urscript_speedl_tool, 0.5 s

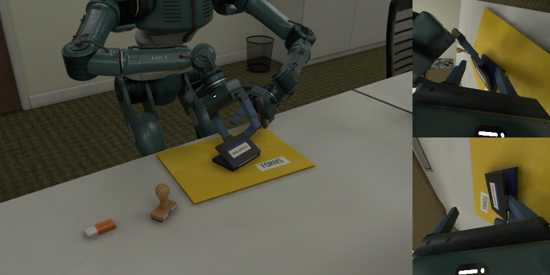R 84 491 913, 45 77 -45, -54 64 55, 110. L 83 520 971, -65 41 -64, 29 91 28, 65. Camera 584, 0 49 87, 100 0 0

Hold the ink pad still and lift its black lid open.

speedl(in_tool([0.022, -0.104, 0.010, 0.00, 0.00, 0.00]), a=5) # right
rq_move(1) # right
speedl(in_tool([0.000, 0.000, 0.000, 0.00, 0.00, 0.00]), a=5) # left
rq_move(101) # left
